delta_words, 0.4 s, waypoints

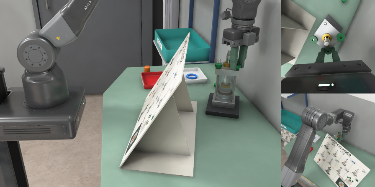R 309 353 933, 0 100 0, 89 0 46, 23. Base. Camera 531, -1 44 90, 100 2 0

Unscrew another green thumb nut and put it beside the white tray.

R right 0 ccw 55 close 22 B500500500
